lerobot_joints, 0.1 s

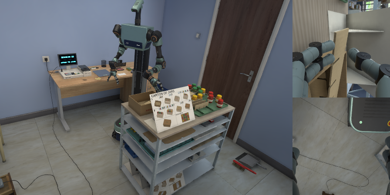R joints -52 11 113 8 -60 -90, 97 -279 802, 0 1 -100, -9 100 1, 126, tips 0 -75 146, 12 74 147, -12 74 147. L joints -20 11 110 -56 -77 -104, 371 486 1002, 28 87 -40, 27 33 90, 20, tips 0 19 145, 12 -18 147, -12 -18 147. Torso joints 886. Base. Camera 1970 1058 1751, -81 -37 -45, -45 89 9
{"right_j1.pos": -52.3, "right_j2.pos": 10.9, "right_j3.pos": 112.6, "right_j4.pos": 8.2, "right_j5.pos": -59.8, "right_j6.pos": -90.4, "right_grip.pos": 100, "right_thumb_x.pos": 0.0, "right_thumb_y.pos": -74.9, "right_thumb_z.pos": 145.6, "right_index_x.pos": 11.5, "right_index_y.pos": 73.7, "right_index_z.pos": 146.7, "right_middle_x.pos": -11.5, "right_middle_y.pos": 73.7, "right_middle_z.pos": 146.7, "left_j1.pos": -20.1, "left_j2.pos": 10.7, "left_j3.pos": 109.9, "left_j4.pos": -55.5, "left_j5.pos": -76.5, "left_j6.pos": -104.2, "left_grip.pos": 16, "left_thumb_x.pos": 0.0, "left_thumb_y.pos": 18.9, "left_thumb_z.pos": 145.3, "left_index_x.pos": 11.5, "left_index_y.pos": -17.9, "left_index_z.pos": 146.7, "left_middle_x.pos": -11.5, "left_middle_y.pos": -17.6, "left_middle_z.pos": 146.6, "t1.pos": 886.2, "forward.pos": 0.0, "left.pos": 0.0, "turn_left.pos": 0.0}

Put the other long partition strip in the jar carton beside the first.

{"right_j1.pos": -52.3, "right_j2.pos": 10.9, "right_j3.pos": 112.6, "right_j4.pos": 8.3, "right_j5.pos": -59.8, "right_j6.pos": -90.4, "right_grip.pos": 100, "right_thumb_x.pos": 0.0, "right_thumb_y.pos": -74.9, "right_thumb_z.pos": 145.6, "right_index_x.pos": 11.5, "right_index_y.pos": 73.6, "right_index_z.pos": 146.8, "right_middle_x.pos": -11.5, "right_middle_y.pos": 73.6, "right_middle_z.pos": 146.8, "left_j1.pos": -20.8, "left_j2.pos": 9.5, "left_j3.pos": 106.3, "left_j4.pos": -60.2, "left_j5.pos": -72.7, "left_j6.pos": -103.8, "left_grip.pos": 15, "left_thumb_x.pos": 0.0, "left_thumb_y.pos": 18.9, "left_thumb_z.pos": 145.3, "left_index_x.pos": 11.5, "left_index_y.pos": -17.8, "left_index_z.pos": 146.0, "left_middle_x.pos": -11.5, "left_middle_y.pos": -17.5, "left_middle_z.pos": 145.9, "t1.pos": 886.2, "forward.pos": 0.0, "left.pos": 0.0, "turn_left.pos": 0.0}
